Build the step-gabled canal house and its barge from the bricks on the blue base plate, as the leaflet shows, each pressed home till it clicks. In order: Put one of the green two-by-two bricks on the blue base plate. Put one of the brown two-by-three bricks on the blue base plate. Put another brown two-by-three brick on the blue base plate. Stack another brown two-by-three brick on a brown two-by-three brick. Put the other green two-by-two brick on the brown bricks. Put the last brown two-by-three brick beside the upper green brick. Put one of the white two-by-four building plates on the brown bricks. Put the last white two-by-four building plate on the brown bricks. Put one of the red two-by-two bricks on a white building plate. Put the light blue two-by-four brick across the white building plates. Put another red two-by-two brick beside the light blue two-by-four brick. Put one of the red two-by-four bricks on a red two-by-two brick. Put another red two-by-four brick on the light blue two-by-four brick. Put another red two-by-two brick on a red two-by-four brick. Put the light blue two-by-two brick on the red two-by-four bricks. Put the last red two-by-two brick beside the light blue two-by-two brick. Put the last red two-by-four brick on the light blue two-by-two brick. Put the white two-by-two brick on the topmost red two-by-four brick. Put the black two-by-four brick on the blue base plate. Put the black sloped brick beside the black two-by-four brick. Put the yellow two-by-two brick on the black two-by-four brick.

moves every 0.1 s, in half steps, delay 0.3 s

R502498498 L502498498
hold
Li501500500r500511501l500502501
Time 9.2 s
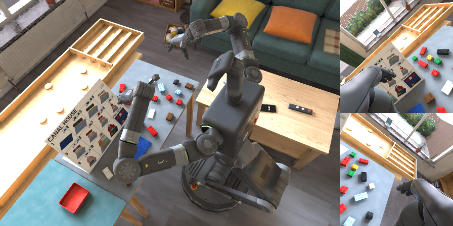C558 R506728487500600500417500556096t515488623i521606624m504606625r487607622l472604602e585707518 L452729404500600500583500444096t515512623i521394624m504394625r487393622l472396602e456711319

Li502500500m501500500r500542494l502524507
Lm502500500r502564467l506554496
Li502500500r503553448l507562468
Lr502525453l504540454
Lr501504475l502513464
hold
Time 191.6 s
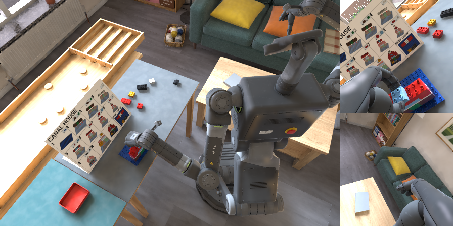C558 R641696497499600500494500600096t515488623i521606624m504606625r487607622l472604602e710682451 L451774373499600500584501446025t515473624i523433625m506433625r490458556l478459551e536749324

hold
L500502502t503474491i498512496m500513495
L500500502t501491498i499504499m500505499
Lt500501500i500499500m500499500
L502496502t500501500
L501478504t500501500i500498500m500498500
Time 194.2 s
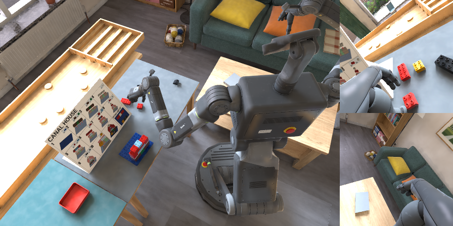C558 R640696498500600500494500600096t515488623i521606624m504606625r487607622l472604602e710682451 L445784448501600499598499483043t514483624i524425625m506424625r490460566l478461559e497758373

hold
hold
hold
L502498498
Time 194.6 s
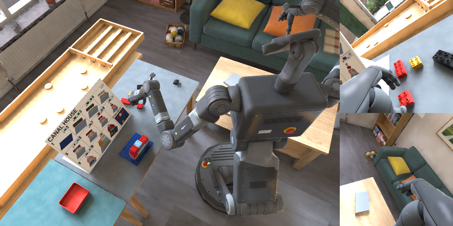C558 R640696498500600500494500600096t515488623i521606624m504606625r487607622l472604602e710682451 L445788448500600500598499482043t514483624i524425625m506424625r490460566l478461559e498759372

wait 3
L500508500
L500520500
L500528500
L500526500
L500522500
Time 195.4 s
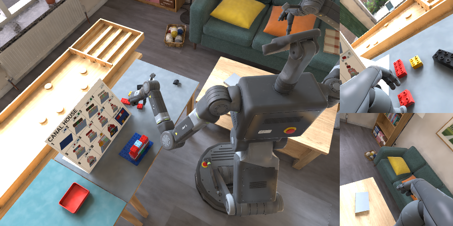C558 R640696498500600500494500600096t515488623i521606624m504606625r487607622l472604602e710682451 L445790447501600500598499482043t514483624i524425625m506424625r490460566l478461559e498759371

L502514500
L502506500
hold
hold
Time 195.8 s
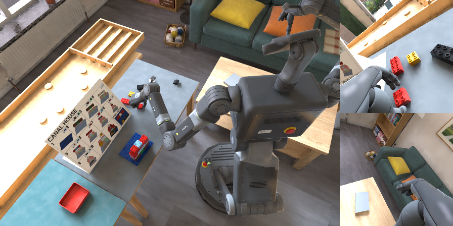C558 R640696498500600500494500600096t515488623i521606624m504606625r487607622l472604602e710682451 L445795447501600500598499482043t514483624i524425625m506424625r490460566l478461559e500760371

hold
L502500500t501495500i500505500m500506500
L502502500t501489500i500510500m500511500
Lt500489500i500511500m500511500
Lt500491500i500504500m500505500
Lt500495499i500502500m500503499
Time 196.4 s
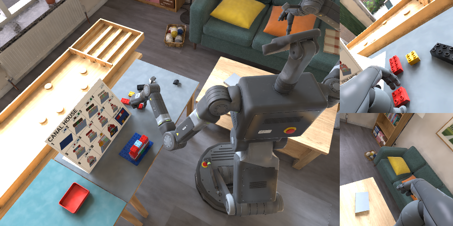C558 R640696498500600500494500600096t515488623i521606624m504606625r487607622l472604602e710682451 L445796447500600500598499482042t515482624i524425625m506425625r490460566l478461559e500760371

L500494498t502478493i498509497m499511495r500500498l501500498
L501478496t504464485i498518494m499518491r500500497
L501454494t505460482i497521493m499521490l501499497
L505430480500502502500t504460482i497522492m499522490r500500497
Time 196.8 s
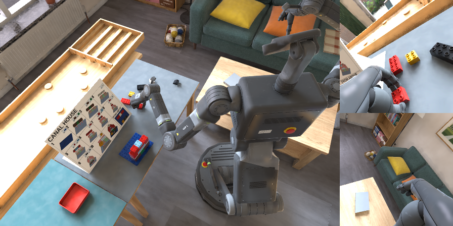C558 R640696498500600500494500600096t515488623i521606624m504606625r487607622l472604602e710682451 L445796447501600500598499482028t515476625i524432625m506432626r490460566l478461559e500760371

L508414461500506500500i497522492r500500497l501500498
L511414435500510500500t504462482l500500498
L514420415500514500500t503464484i499520493m501519492r500500497l500500498e503478424
L517436397500518500500t503467487i499519494m502518493l500500498e519480408
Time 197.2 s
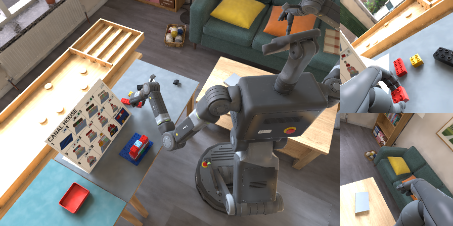C558 R640696498500600500494500600096t515488623i521606624m504606625r487607622l472604602e710682451 L445788446500600500598500482025t516473624i523433625m505433625r490460563l479460556e499759370

L518450389500520498500t502469488i498517494m502517493r500499497l500499498e536482404
L519462384498520498500t502471489i498516495m500516493l500499498e553484403
L519470384498520500500t501473491i498514496m499515494l500499498e564480404
L520478380498520500500t501475491i498513496m499514494r499499498e577476404
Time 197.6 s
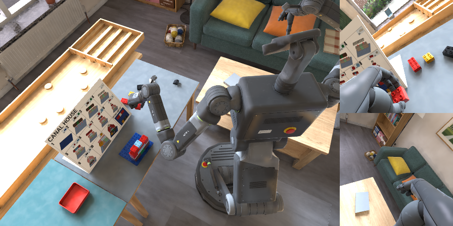C558 R640696498500600500494500600096t515488623i521606624m504606625r487607622l472604602e710682451 L447772429500600500596500473025t516474624i524433625m505434625r491460559l479460554e499755355

L519484382500520500500t501476492m499514495l500499499
L518490387500518500500i498512497m499513495r499499499
L517492399500516500500t502474491i499513496m499514494r500498499
L513496421500512500500t503472490i499515496m499515494
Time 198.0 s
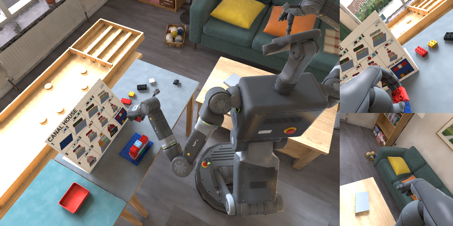C558 R640696497500600500494500600096t515488623i521606624m504606625r487607622l472604602e710682451 L451766405500600500591500459026t515474624i524433625m507433625r490459557l479459552e512751336

L511498441500508500500t503471490m499516494
L506506471t503470489i498516495m499517493
L501512490
Li498515495m500516493
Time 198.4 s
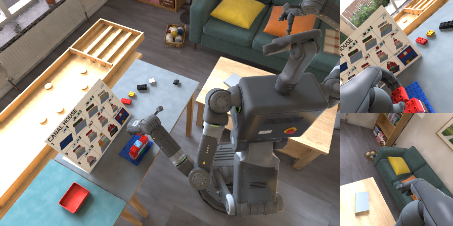C558 R640696497500600500494500600096t515488623i521606624m504606625r487607622l472604602e710682451 L455764384500600500586500449026t515474624i524433625m506433625r490457556l478458551e528745322

L500504502498500500500t503472490
hold
Li498514496m499515494
hold
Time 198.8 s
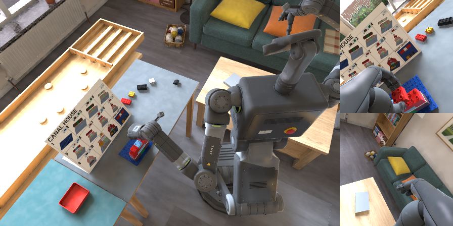C558 R640696497500600500494500600096t515488623i521606624m504606625r487607622l472604602e710682451 L455766380500600500585500447026t515474624i524434625m506434625r490457556l478458551e532745321

hold
L499498504t502473491
hold
hold
